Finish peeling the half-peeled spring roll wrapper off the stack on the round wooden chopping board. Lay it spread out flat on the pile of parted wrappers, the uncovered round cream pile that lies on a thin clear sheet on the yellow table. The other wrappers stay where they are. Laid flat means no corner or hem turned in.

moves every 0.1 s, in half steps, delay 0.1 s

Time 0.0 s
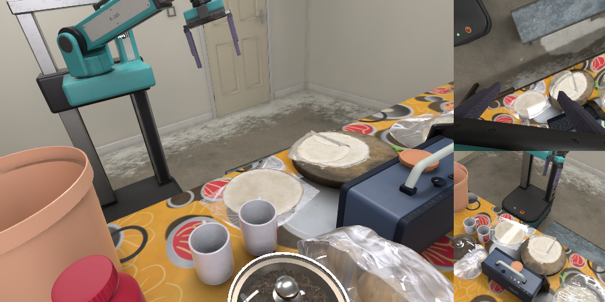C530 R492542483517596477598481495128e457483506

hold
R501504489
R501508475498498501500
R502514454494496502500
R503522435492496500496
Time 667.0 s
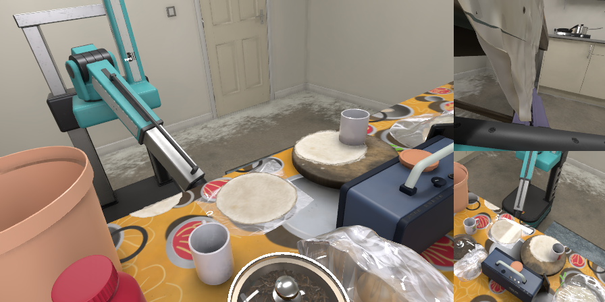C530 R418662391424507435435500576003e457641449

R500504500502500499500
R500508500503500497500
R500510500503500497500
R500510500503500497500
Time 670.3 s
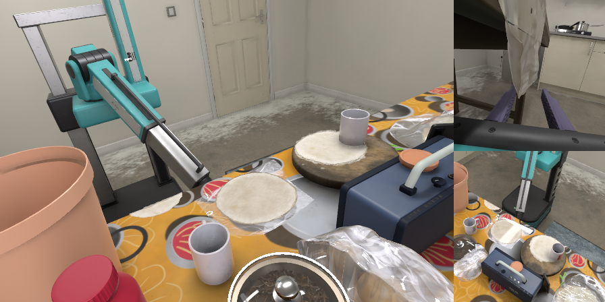C530 R425664395424509435435500576054e462642452

R529498515497500503500
R532498516497502503500
R534498517495502505505
R535498519495502505500
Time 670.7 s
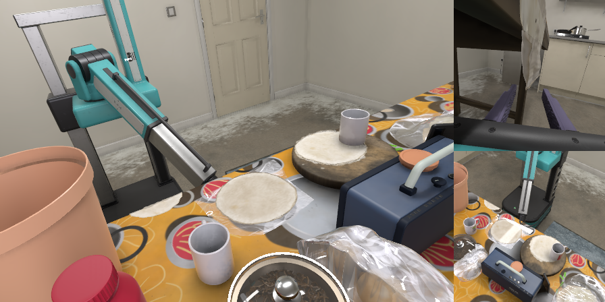C530 R431664398424506435435500576057e468644455

R535498519495500505500
R535498519495502505500
R532500518495502505500
R521500509
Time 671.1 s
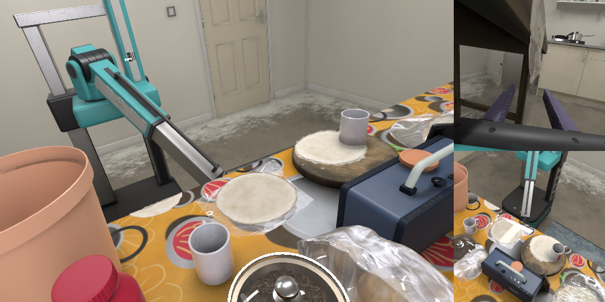C530 R438663402423500436436500577062e475648458

R507500502
hold
hold
R473500485501500498497
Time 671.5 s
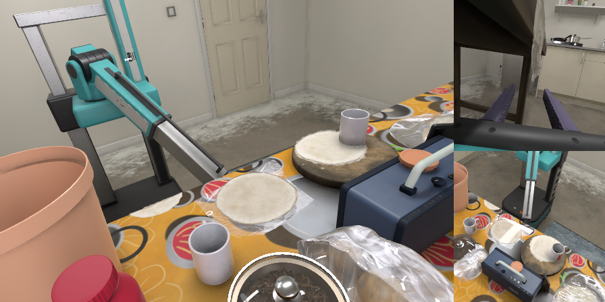C530 R441663403423499436436500577062e478649459

R446500471505502495500
R439498467505502495500
R449498473505502496493
R461498478
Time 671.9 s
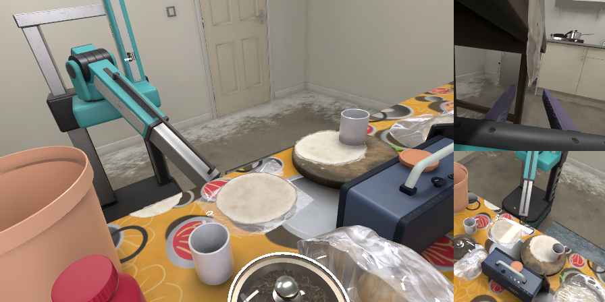C530 R431663398422502437437500578052e471647454

R468496484501502498497
R476492488
R480486489500502500497
R485484492
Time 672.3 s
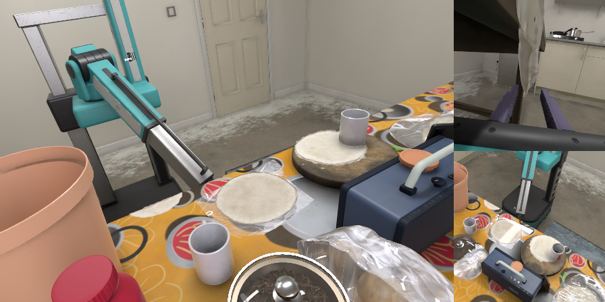C530 R425662395422504438438500579047e465644451

R490482494500502500500
R495482497
R498482499500500500495
R499484498498500501500
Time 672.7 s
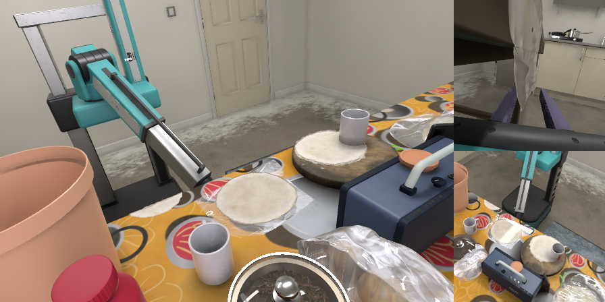C530 R423658394421504439439500579041e463641449

R499484498
R500484500499500502500
R500486500
R500492500499500502500
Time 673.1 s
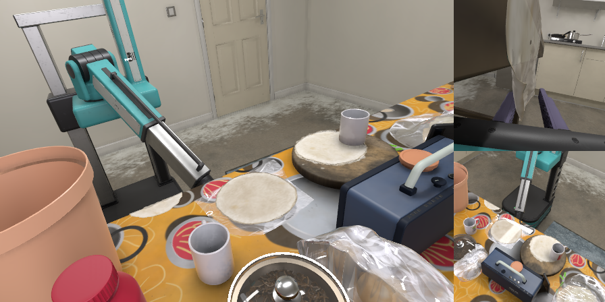C530 R423655394421503439439500579042e463639449

hold
hold
R500500500500500500460
R500500500500500500460
R500500500500500500460
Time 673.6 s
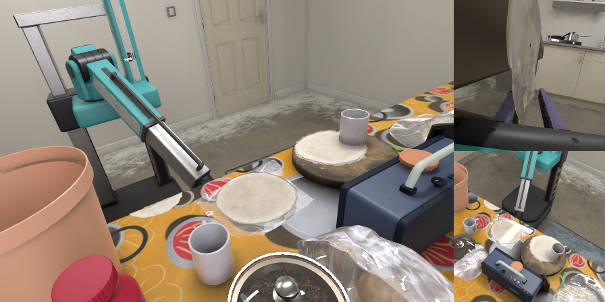C530 R423654394421502439439500579042e463638449

hold
R500500500500500500479
hold
hold
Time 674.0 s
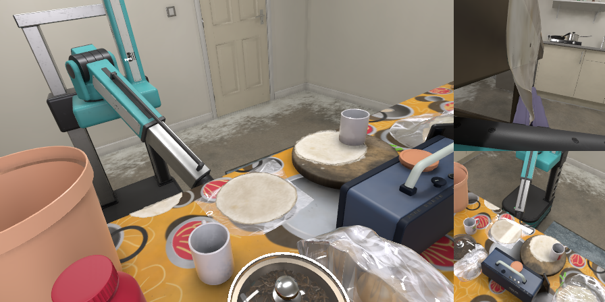C530 R423654394421502439439500579002e463638449

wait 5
R502496506502500501500
R501494510503498503500
R497492511505496505500
R494490510508496506500
R494490510508498506500
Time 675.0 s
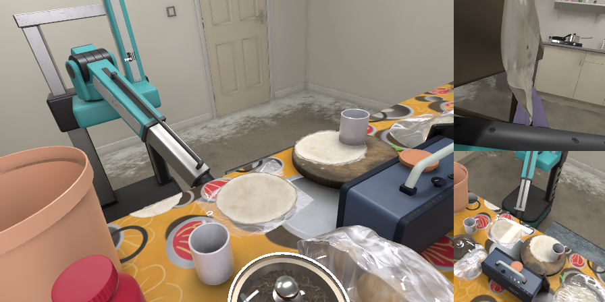C530 R423654395422502438438497578002e462637451

R496490509508498508500
R494488510511498509500
R494486510511496509500
R494486510511496509500
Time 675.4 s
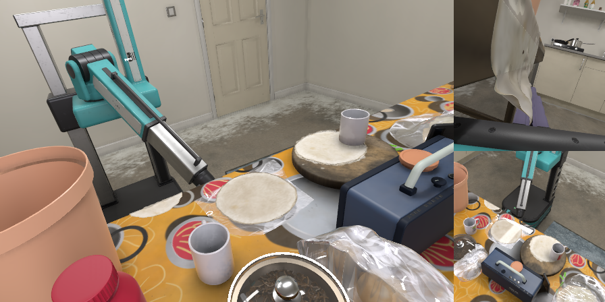C530 R422651397423502437437488577002e460635454

R494488510513496511500
R494486510514496513500
R493484510514496513500
R493484510514496513500
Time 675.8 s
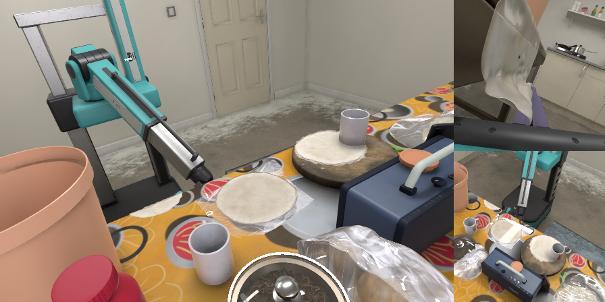C530 R421649399424502435436478574002e457632458

R494484510516496514500
R494482510517496516500
R493482512519496517500
R493480512520496521500
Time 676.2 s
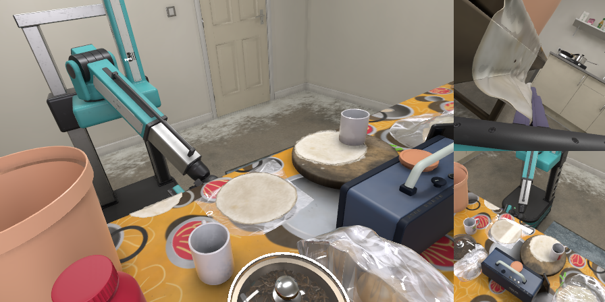C530 R419645402426502432437462568002e455629461

R493476512523494523500
R493474510523494525500
R491474513525494524500
R493474512526494526500
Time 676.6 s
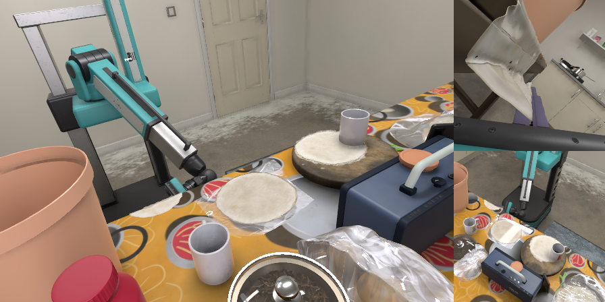C530 R418640404429502430442442557002e451624465

R493474510526494526500
R492472508524496526500
R493472510525496528500
R494472510525496528500
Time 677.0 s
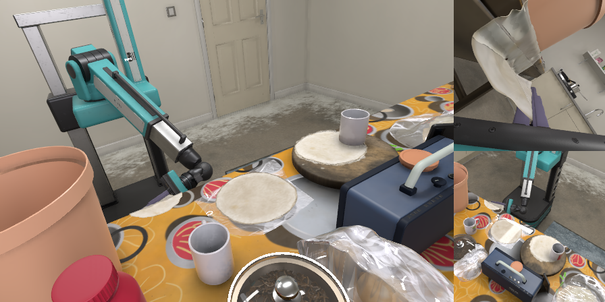C530 R416635406431502427453423543002e448619469

R494472508524496526500
R496470507522496525500
R496470507522498525500
R496470507522498527500
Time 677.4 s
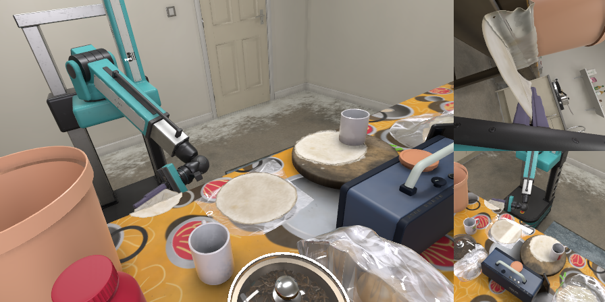C530 R415629408433502426468409527002e445613472

R496470507522498527500
R496468509522496527500
R496466509524498526500
R498466507524498526500
